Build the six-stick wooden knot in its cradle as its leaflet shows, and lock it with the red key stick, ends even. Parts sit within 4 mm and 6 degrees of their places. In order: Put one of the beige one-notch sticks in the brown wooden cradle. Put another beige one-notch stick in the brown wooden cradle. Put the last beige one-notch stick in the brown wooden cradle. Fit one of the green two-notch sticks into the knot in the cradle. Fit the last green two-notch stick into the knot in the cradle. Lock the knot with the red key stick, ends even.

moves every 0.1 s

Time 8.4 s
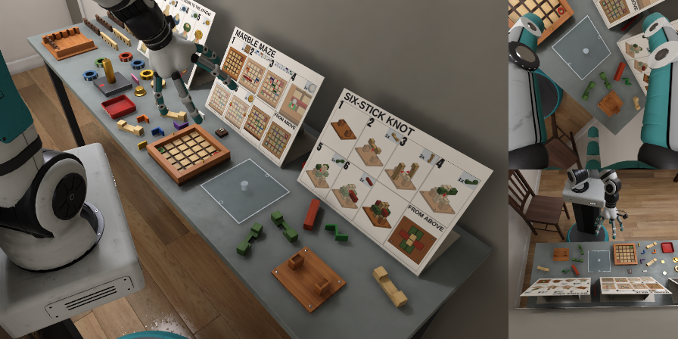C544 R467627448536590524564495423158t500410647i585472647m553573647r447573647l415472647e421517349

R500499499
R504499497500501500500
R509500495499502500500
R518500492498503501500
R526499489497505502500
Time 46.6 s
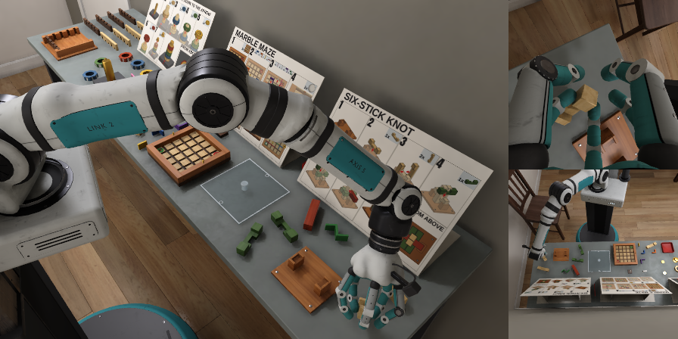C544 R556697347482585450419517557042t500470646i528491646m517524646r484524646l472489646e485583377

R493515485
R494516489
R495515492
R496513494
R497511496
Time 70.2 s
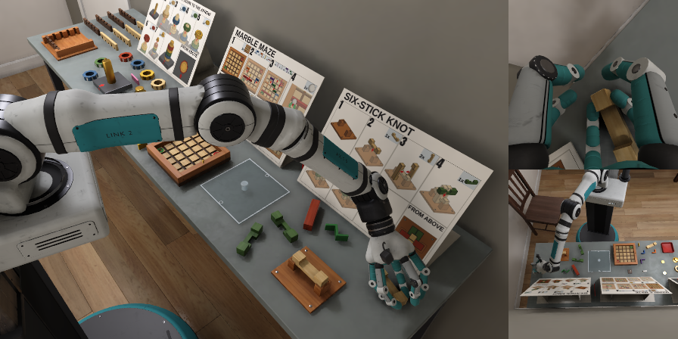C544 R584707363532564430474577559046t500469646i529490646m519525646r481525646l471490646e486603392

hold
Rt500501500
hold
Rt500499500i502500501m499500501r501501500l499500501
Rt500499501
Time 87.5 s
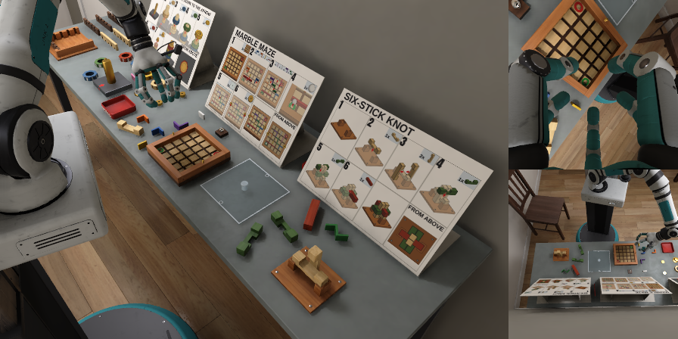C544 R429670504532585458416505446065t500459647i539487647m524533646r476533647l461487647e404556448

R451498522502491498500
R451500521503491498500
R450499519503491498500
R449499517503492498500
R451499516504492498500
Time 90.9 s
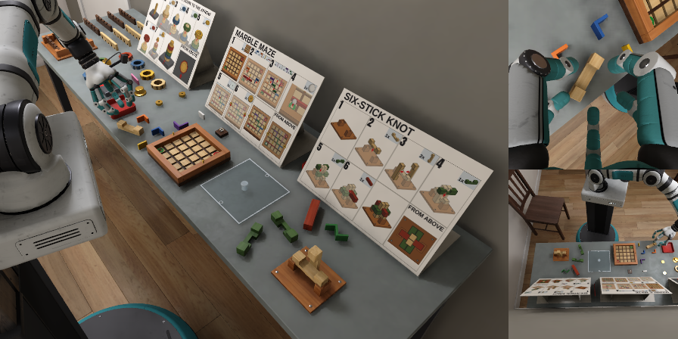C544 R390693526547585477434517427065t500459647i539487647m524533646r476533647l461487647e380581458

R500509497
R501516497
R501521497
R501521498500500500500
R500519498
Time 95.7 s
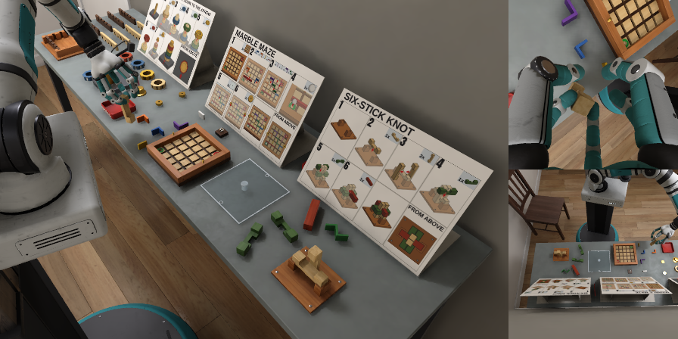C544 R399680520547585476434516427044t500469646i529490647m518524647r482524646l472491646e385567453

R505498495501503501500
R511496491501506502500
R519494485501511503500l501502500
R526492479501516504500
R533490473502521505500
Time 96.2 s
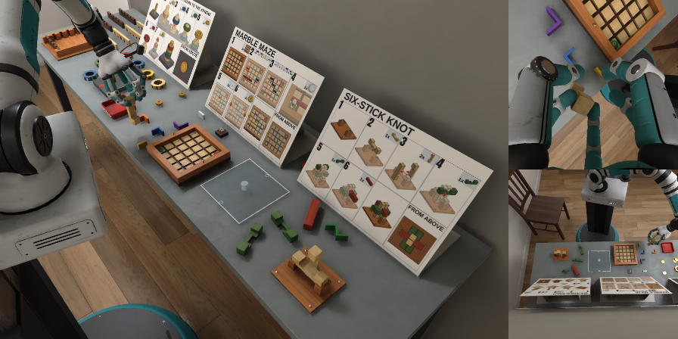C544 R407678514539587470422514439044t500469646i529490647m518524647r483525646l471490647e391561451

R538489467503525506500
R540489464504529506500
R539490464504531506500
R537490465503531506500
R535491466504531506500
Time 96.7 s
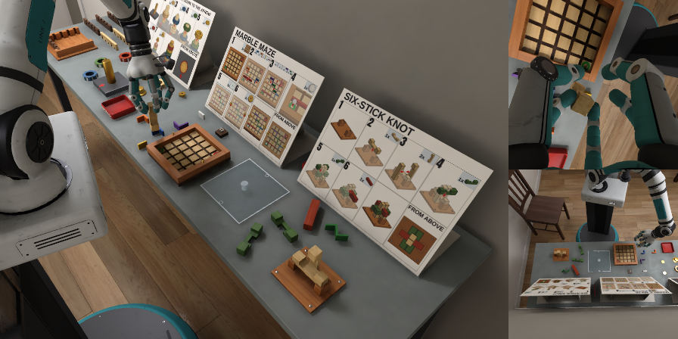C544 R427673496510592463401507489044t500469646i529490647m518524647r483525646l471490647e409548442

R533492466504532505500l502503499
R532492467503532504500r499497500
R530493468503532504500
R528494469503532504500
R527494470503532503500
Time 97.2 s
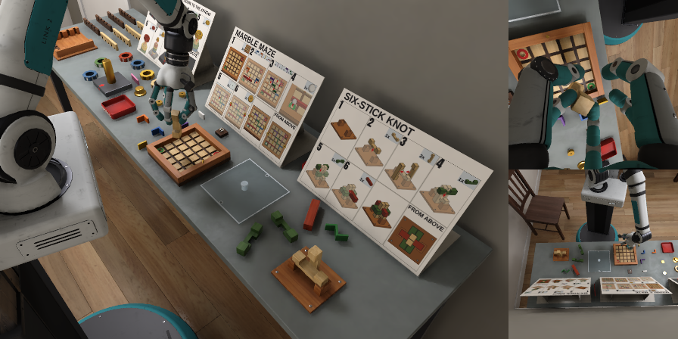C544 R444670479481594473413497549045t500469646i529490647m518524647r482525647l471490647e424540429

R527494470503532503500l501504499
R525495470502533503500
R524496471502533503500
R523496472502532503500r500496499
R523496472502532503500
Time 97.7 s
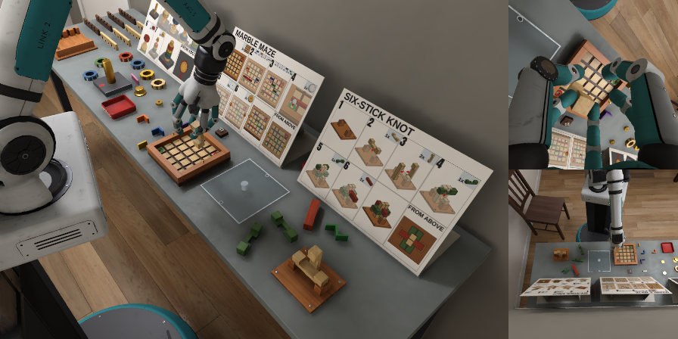C544 R457668464465593495459489590045t500469646i529490647m518524647r482525647l471491647e434534415

R522496472502532503500r500496498
R521497471501532504500r500495498
R521498472501532504500
R521498473501532503500l502503499
R521498473501532503500
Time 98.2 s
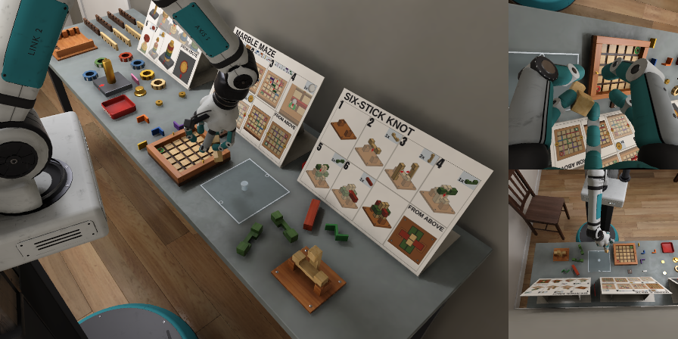C544 R470667450463591521520486597044t500469646i529490647m518524647r482525646l471491647e439531401

R520498472501532504500
R520499471501532504500
R520499472501532504500r499496499
R520499472501532504500l503504498
R520499471501532504500
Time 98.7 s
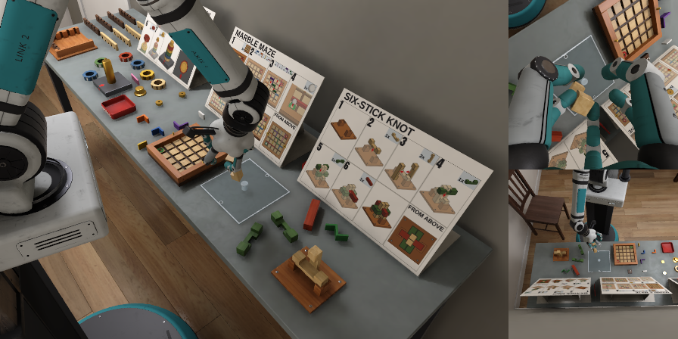C544 R481666437474588540569488571044t500469646i529490647m518524647r482525646l471490647e441529390

R521499471501532504500
R521500471501532505500r499495499
R521501470502532505500
R522501469502532504500l502504499
R522501468502532505500
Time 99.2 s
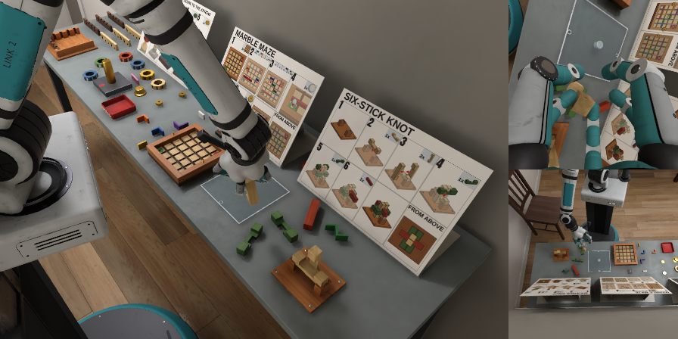C544 R495667420498585553599496511045t500469646i529490647m518524647r482525647l472491646e441528380

R523501467502532505500
R524502465503532504500
R524502464503533504500l501504499
R525503463503532505500l501504500
R526503462503532504500
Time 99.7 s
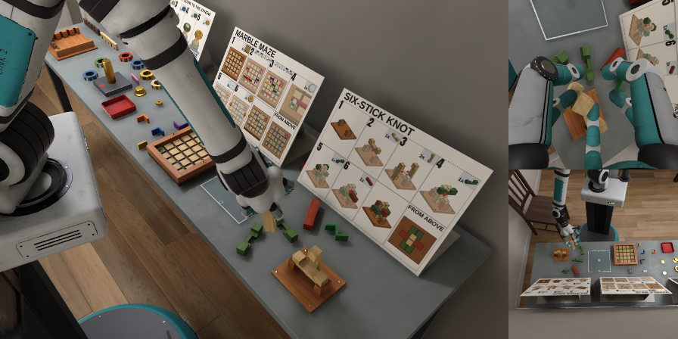C544 R509668401522583552587507452045t500469646i529490647m518524647r482525647l471490646e443529372

R528503460504532504500
R526503462504529503500r500495499
R515502476502517501500
R504500492500506500500l503504499
hold
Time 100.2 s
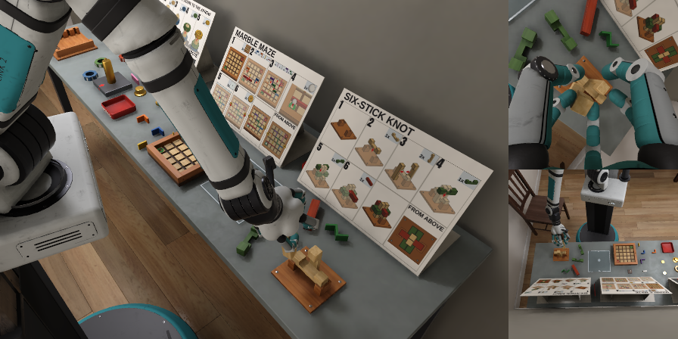C544 R520670386538581544561514422044t500469646i529490647m518524647r482524647l470490647e446531367

hold
R499499500
Rl503504498
hold
R498499500
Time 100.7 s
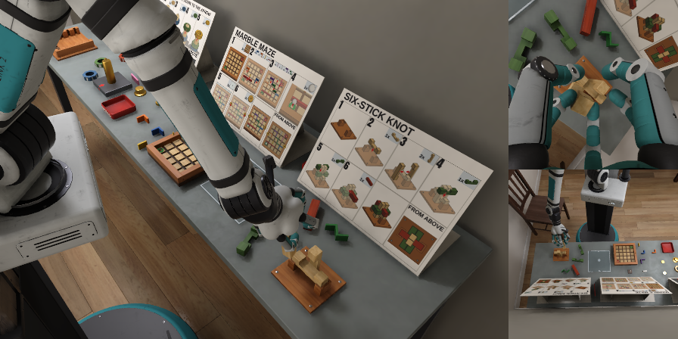C544 R520670386538582544561514422044t500469646i529490647m518524647r482524647l471490647e446531367

hold
hold
R499499500
Rl502505499
R504502493501505500500
R512507480503513501500
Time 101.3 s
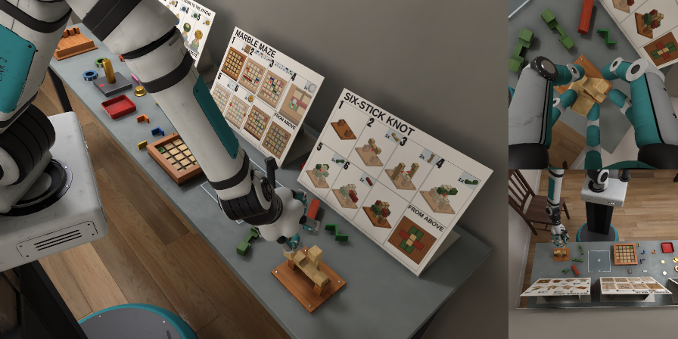C544 R522671384540581542556515419044t500469646i529490647m518524647r482525647l471490647e446531367

R515512474503517502500
R512516479502513501500
R506518488501508501500
R502517495
R500514498500501500500
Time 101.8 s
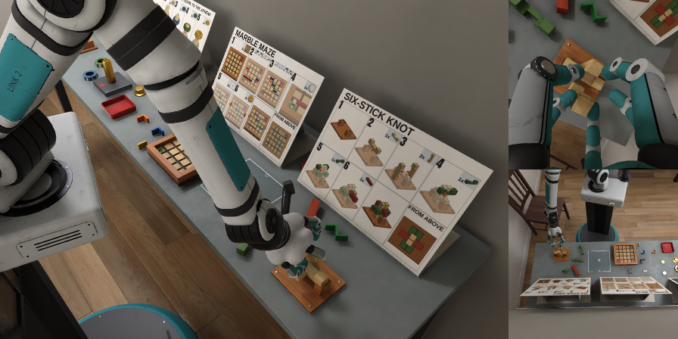C544 R527680376545581538541519411044t500469646i529490647m518524647r482525647l471491647e454537363

R499509499
R499505500l503505498
hold
hold
hold
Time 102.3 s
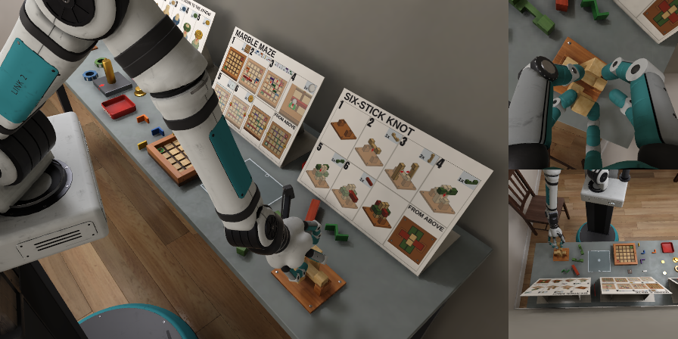C544 R527682376545581537541519411044t500469646i529490647m518524647r482525647l472491646e456539362

R500501501499500501500
R502503502498500503500
R505507504496500505500l502505499
R507509506495500506500
R507509505495501505500r500494498
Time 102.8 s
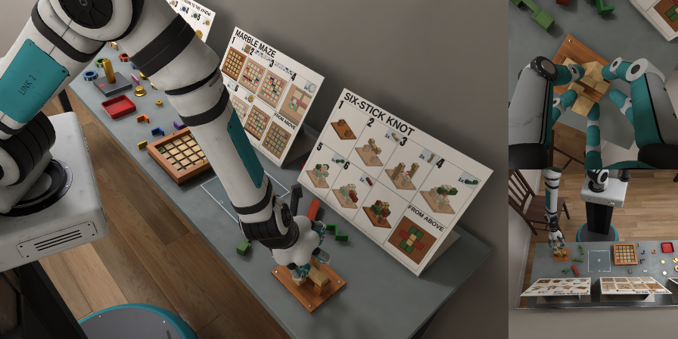C544 R530686378539586532539516410044t500469646i529490647m518524647r482525647l471491646e459541365

R505509503496501503500
R502507502498500502500
R500505500
R499504500r499495499
R499502500
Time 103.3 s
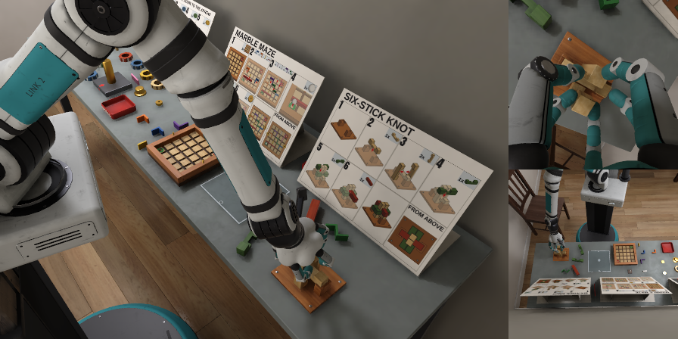C544 R531690379537588530539515409044t500469646i529490647m518524647r484524646l473491646e461544367

hold
Rr497495499l500505500
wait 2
Rt500497500i504499500m502503499r493498500l496503500
Rt500493500i507498500m504506499r490502500l491502500
R499500500t500490500i510497500m506509500r487507500l486501500
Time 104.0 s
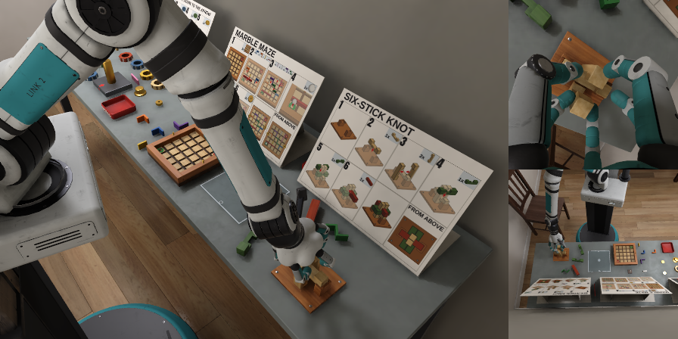C544 R531690379537588530539515409049t500466646i532490647m519526646r480525646l469490647e462544367

Rt500492500i508497500m506508500r489508500l487500499
Rt500495500r492508500l490498499
Rr500505500l497496500
Rr504502500l502497500
Ri501500500r505500501l504498501
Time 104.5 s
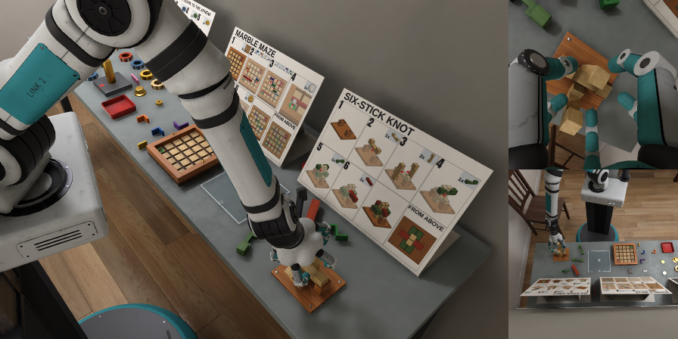C544 R531690379537588530539515409069t500458646i539487647m525534646r473535646l458488646e462544367

hold
hold
Rr501500500
Rt500497500i503499500m501502500r499502500l498499500
R498499499502502500500t500494500i506498500m503505500r497505500l494498500
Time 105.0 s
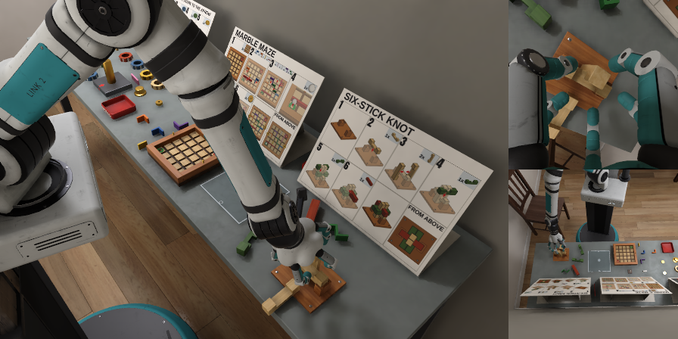C544 R531690379537588530538515409070t500457646i541486647m525535646r474535647l459487647e462544367

R497499498504504500500t500491500i509497500m505507500r495508500l491497500
R497499497506506501500t500489500i510497500m507509500r494509500l489496500
R496498498508508501500t500489500i511497500m507509500r493510500l489496500
R496498497509509500500t500489500i511497500m507510500r493510500l489496500
R496498497510509500500t500489500i511496500m507510500r493510500l489496500
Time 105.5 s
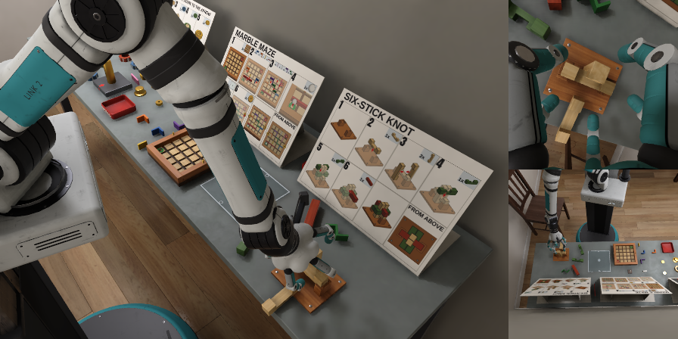C544 R529689378540584536525528407102t500441647i556482647m535548647r465548647l444482647e462544364

R495499497510509500500t500489500i511496500m507510500r493509500l489496500
R495499497510510500500t500492500i508497500
R495498496509510500500m503504500
R495498496509509500500r499502499
R495498497510510500500
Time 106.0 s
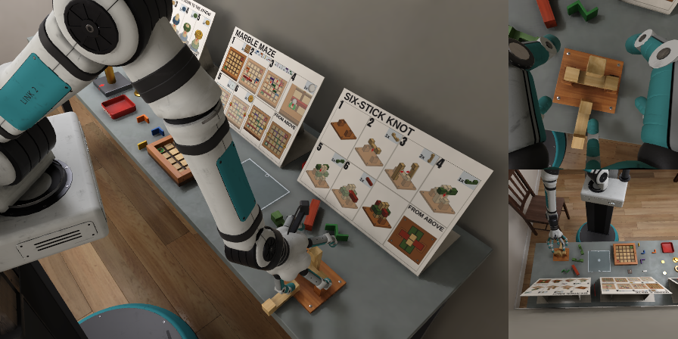C544 R527689376547577543508545411122t500431647i565479647m540556647r459556647l435479647e462546359

R495499497509510500500i501500500
R495499497509509499500l499500500
R496500498508509499500
R499504500506507499500
R503508502504505499500
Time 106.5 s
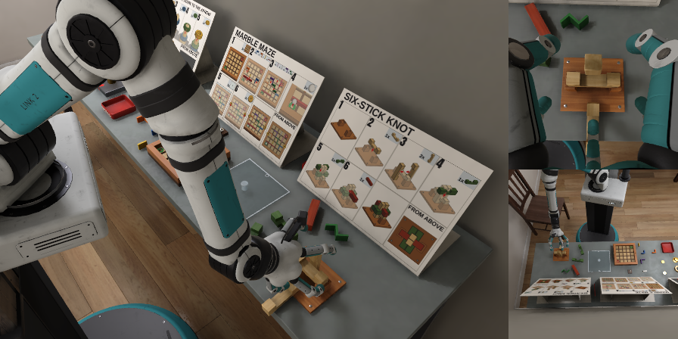C544 R527690375555570546495557418122t500431647i566479647m540556647r459556646l434479647e463548356

R506512505
R506513506501501500500
R504510505
R502506503
R501504502r497504501
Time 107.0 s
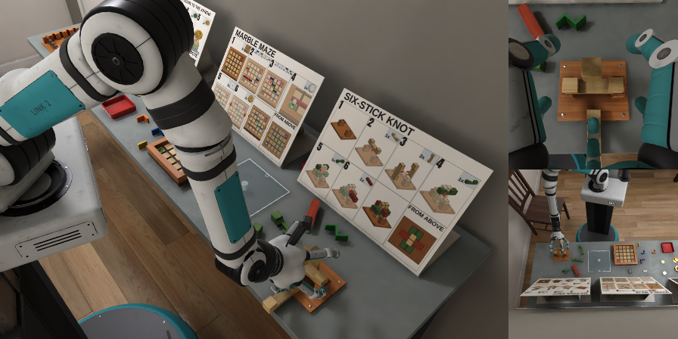C544 R529695378556570545493558419118t500431647i566479647m541556647r463551646l434479647e468553356

Rr495506501
Rr494508501
Rr493509500
R499501501r492511500
R499498501r492512500
R499493500r491512499
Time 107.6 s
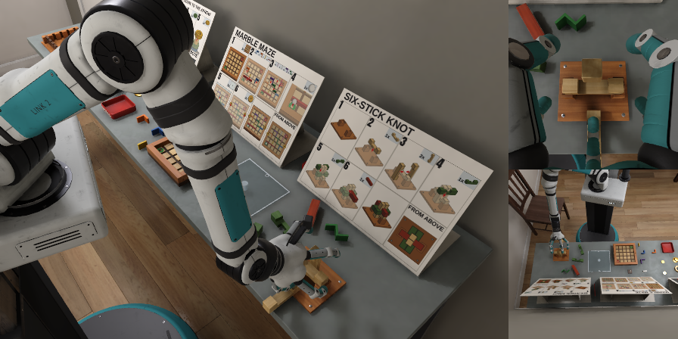C544 R530694378556570545493558419119t500431647i566479647m541556647r462552647l434479647e467553357

R499485500r491512499
R499476500r492510498
R499468500r500499500
R498464500r504494500
R499463499
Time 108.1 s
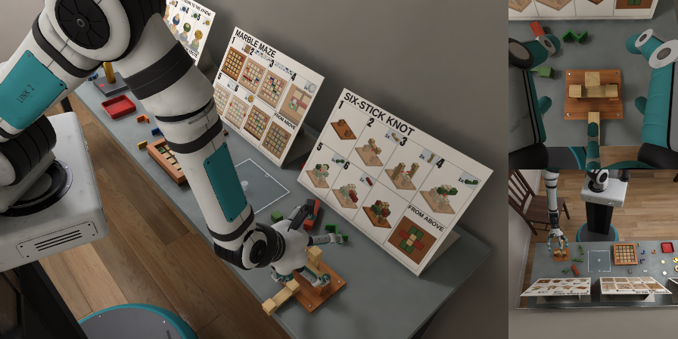C544 R530681378556569545493558419126t500431647i566479647m541556647r456561647l434479647e459542359

R499466499r503496500
R499475500r502498500
R499485500
R499493500
hold
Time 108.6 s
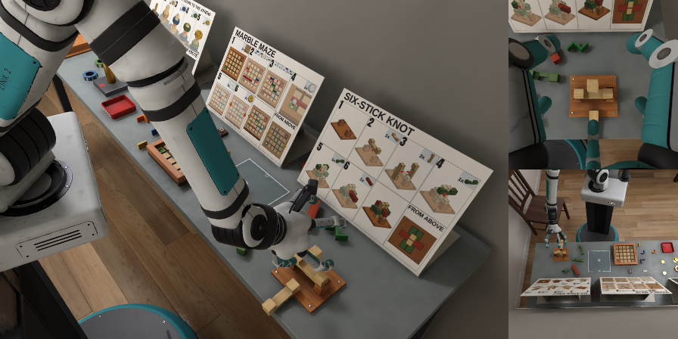C544 R529669378556569545493558419123t500431647i566479647m541556647r459557646l434479647e450535361

hold
R498499498499498499500r501499500
R496499496498497498500t500504500i497501500m498497500r503496500l503501500
R493500494497496496500t500507500i494502500m496494500r505494500l506502500
R490500492495494494500t500510500i491503500m494491500r506492500l509503500
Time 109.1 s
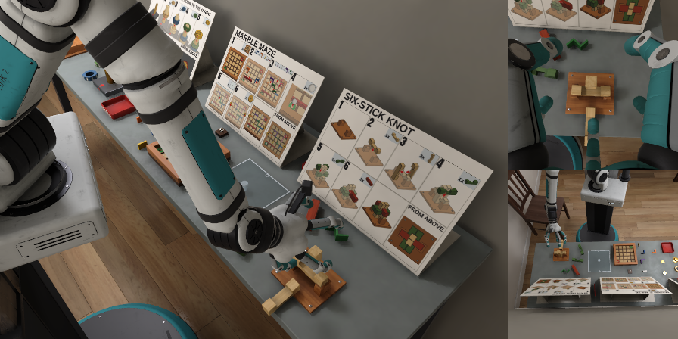C544 R527670376556569546500555417113t500436647i562480647m538552647r462552646l438480647e450535360

R488501489493491492500t500509500i489503500m493491500r506491500l510503500
R486502487492490491500t500507500i489503500m493491500r507490500l510503500
R484504487492490490500t500505500i489504500m493491500r507490500l511504500
R484506487492490490500t500504500i489504500m493490500r507490500l511504500
R484510487492490491500t500506500i489504500m493490500r507491500l511504500
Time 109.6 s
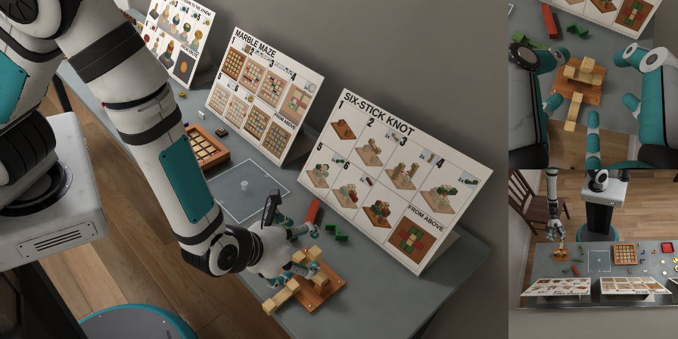C544 R520672369560565547525540412083t500446647i546485647m528539647r472538647l453485647e449536355

R484513488492491492500t500509500i495502500m497496500r503496500l505502500
R485517489493492493500t500511500i495502500m497496500r503496500l506502500
R487519490494492494500t500502500i496501499m498497499l504501499
R489522492495494496500t500507498i485505496m491487496r509488496l516505496
R491523494496495497500t500502500i498500500m499499500r501499500l502500500
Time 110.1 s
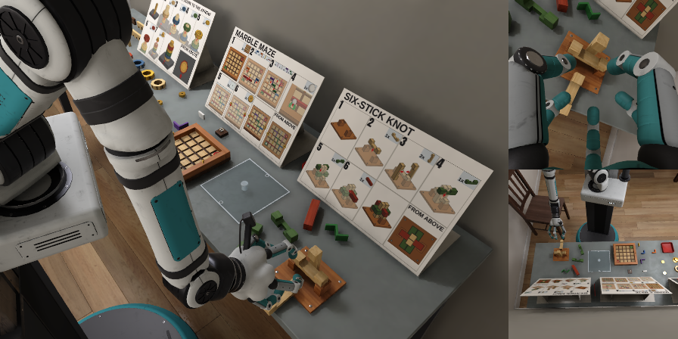C544 R513683364560564548542526413060t500456646i534489645m521529645r479529645l466489645e454543346

R493520495t500503500i497501500m499498500r502498500l503501500
R495517497499498499500t500502501i506498502m504505502r496505502l494498502
R497512498499498500500
R498508499t500501500l497499500
R498503500
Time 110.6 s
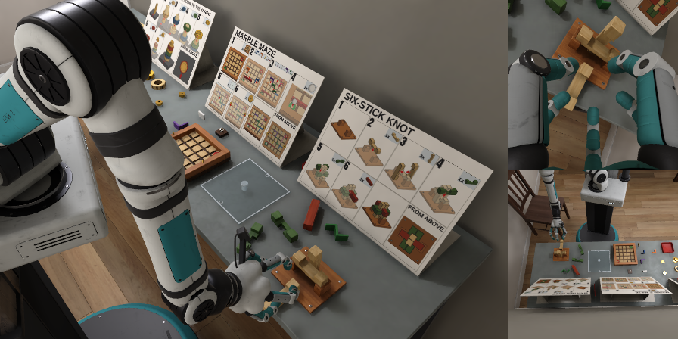C544 R511690362559564549545524414065t500459647i539487647m524532647r476533647l461487647e458550341

hold
hold
hold
R500504500
R500510501
R500516501
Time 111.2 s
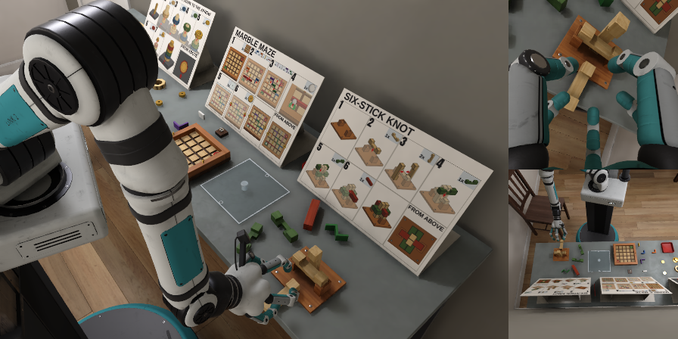C544 R512692362559564549545524414065t500459646i539487647m524533647r476533647l461487646e460552340

R499521501
R499522501
R499520501
R499516500
R499513500
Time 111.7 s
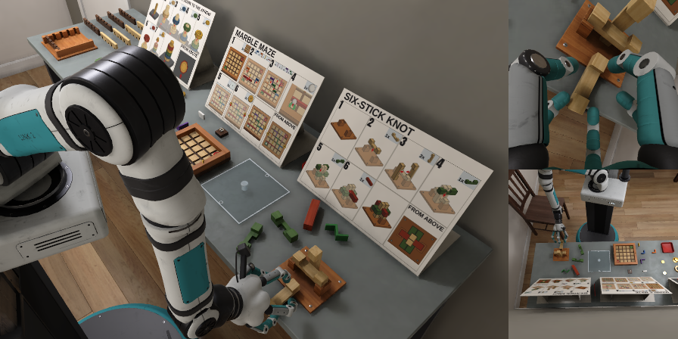C544 R512704363559564549545524414065t500459646i539487647m524533647r476533647l461487646e466562337

R499509500
R499506500
hold
hold
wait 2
Rt500503500i496501500m498497500r502497500l503501500
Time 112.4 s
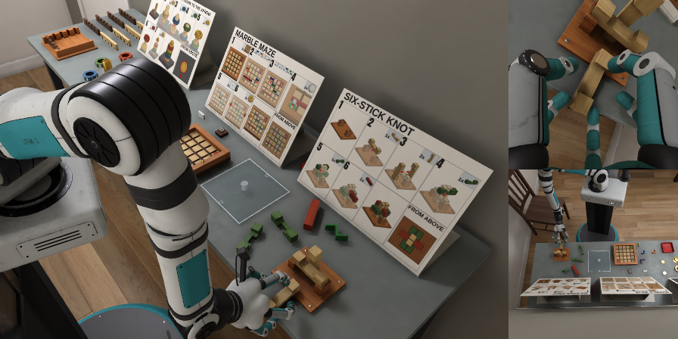C544 R512707363559564549545524414065t500459646i539487647m524533647r476533647l461487646e467565336

Rt500506500i493502500m497496500r504494500l506502500
Rt500509500i494502500m497496500r506492500l509503500
Rt500504500i494502500m497496500r503496500l504501500
Rt500505500i495502500m497496500r503496500l504502500
Rt500501500i498501500m499499500r501499500l501500500
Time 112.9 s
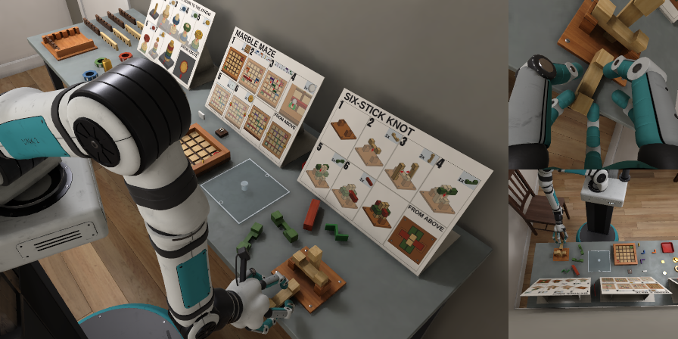C544 R512707363559564549545524414049t500468646i531490647m520527647r481526647l469490647e467565336

Rt500502500i497501499m498498499r502497499l503501499
Rl503501499
Rt500502500i497501499m498498499r502496499l504502499
Rt500502499
hold
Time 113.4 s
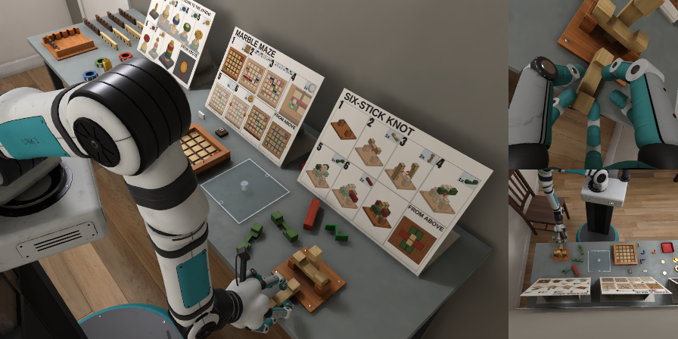C544 R512707363559564549545524414044t500470646i528491646m518525646r483525646l471490646e467565336

hold
R500496501
R501491501
R502484502
R503478503
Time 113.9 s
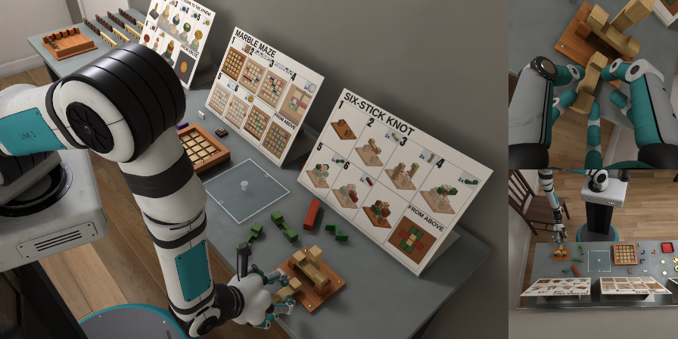C544 R513702363559564548545524414043t500471645i527491646m518525646r483524646l472490646e466562338

R504474505
R505472506
R507471507
R508469507
R509469508
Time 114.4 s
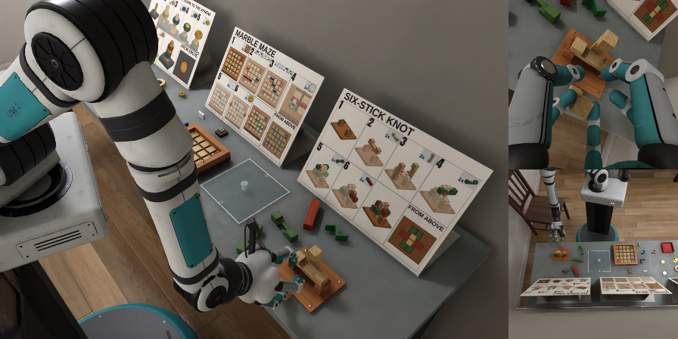C544 R516688366559564548545524414043t500471645i527491646m518525646r484524646l472490646e459548345

R508472508
R506478506
R504485504
hold
R500498500
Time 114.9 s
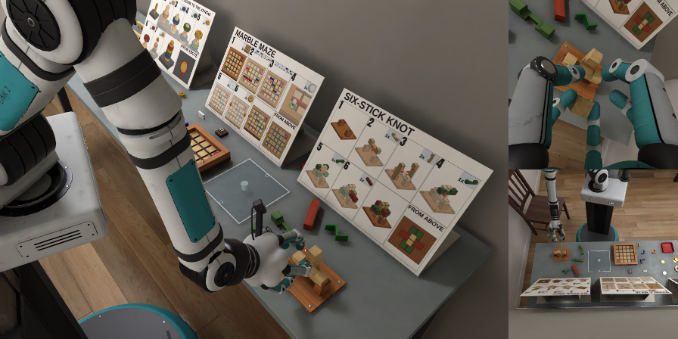C544 R519678369559564548545524414043t500471645i527491646m518525646r484524646l472490646e454541351

hold
hold
hold
R501495501
R503491503500500499500m500499500
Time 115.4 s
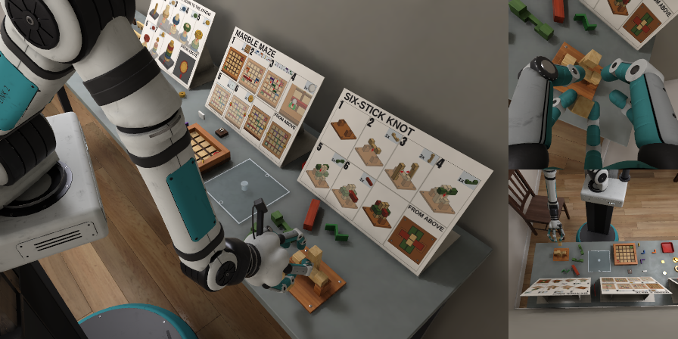C544 R520678369559564549545524414043t500471645i527491646m518525646r483524646l472490646e454540351

R506488507
R509488509
R511492510r500498499
R510497510
R507506507
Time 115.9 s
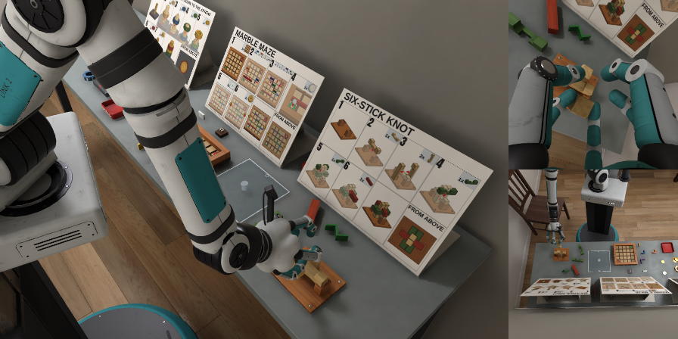C544 R525674374560564549545523414043t500471645i527491646m518524646r484524646l472490646e453538356

R504513504
R502515502
R500513500500500500500
R498509500
R498506500
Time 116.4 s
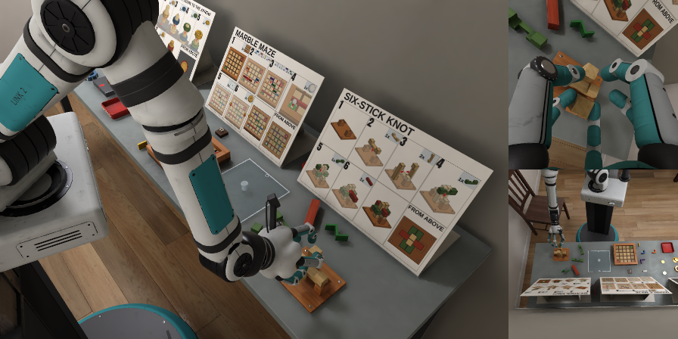C544 R526681375559564549545524414043t500471645i527491646m518524646r484524646l472490646e459544355

hold
hold
hold
hold
R500502500
R500506500
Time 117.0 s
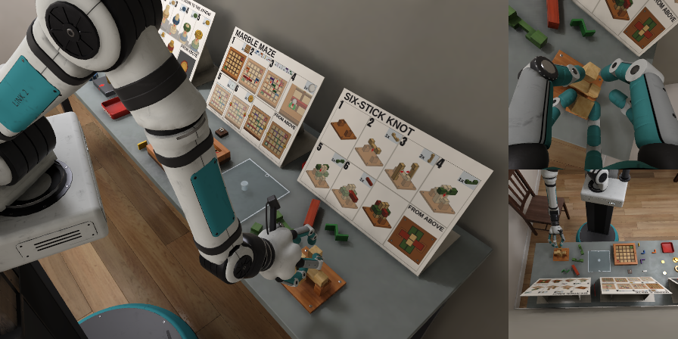C544 R526682375559564549545524414043t500471645i527491646m518524646r484524646l472490646e460545355

R500509500500501500500
R500510500
R500508500
R500506500
R499504500
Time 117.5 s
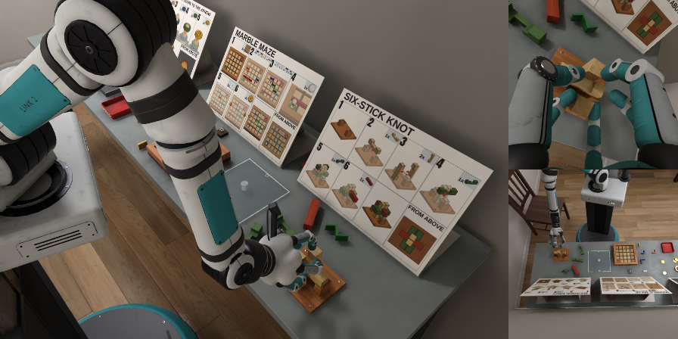C544 R527687375560564548544524413043t500471645i527491646m518524646r484524646l472490646e463549354

R499503500
R500502501
R501501502
R503500503
R504500504
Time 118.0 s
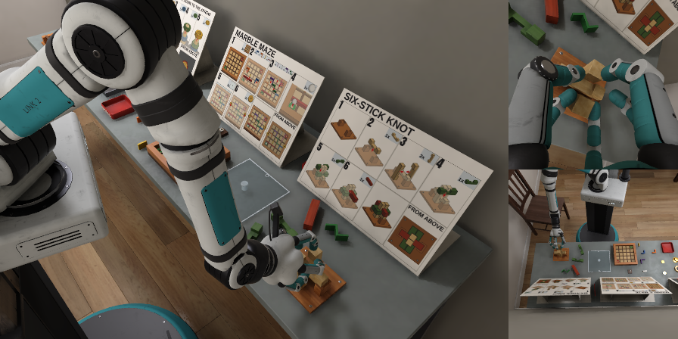C544 R528688376560564548544524413042t500471645i527491646m518524646r484524646l472490646e464550354

R505500505
R505500505
R504500504
R502500503
hold
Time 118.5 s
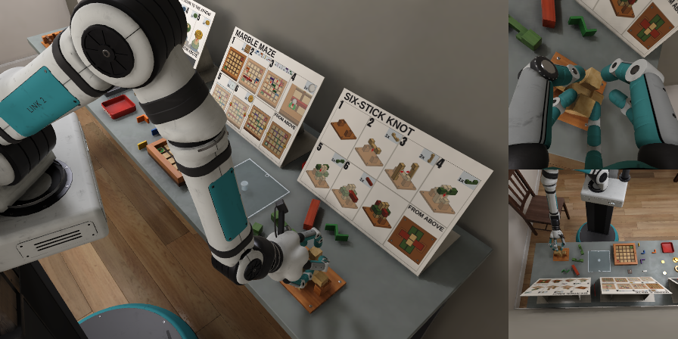C544 R531689378560564548544524413042t500471645i527491646m518524646r485524646l472490646e466551356

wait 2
Rt500499501m500501500r499499500l500501500
Rt500494501i505498500m503504500r496503500l495500500
Rt500489501i511496501m506509501r492508501l490498501
Rt500489501i512496501m507509501r491509501l488498501
hold
Rt500497500
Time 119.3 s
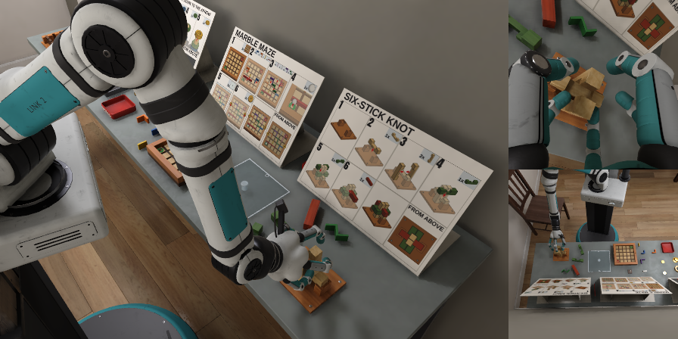C544 R531689379560564548544524413065t500459647i538487647m524532647r476532647l462488647e466551356

hold
hold
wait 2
R496498497t500497500i503499500m502503500r498503500l497499500
R493497495500500501500t500493500i506498500m504506500r496505500l494498500
R490497492501501502500t500491500i509497500m505508500r495508500l491497500
